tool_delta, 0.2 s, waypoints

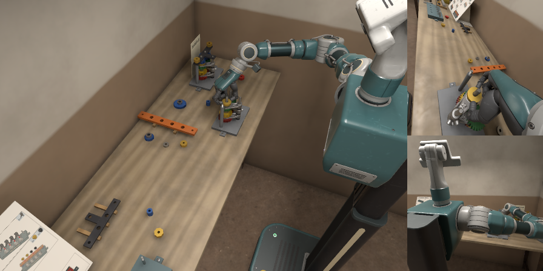R 93 822 928, 7 98 -19, -91 -1 -41, 20, tips 16 23 107, 17 70 108, 6 45 63, -10 43 56, -22 42 51. Base. Camera 924, 0 74 67, 100 0 0

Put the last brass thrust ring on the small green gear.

R499500510500500500485t501506498i501493498m500500501r500500500l500500500 B500500500
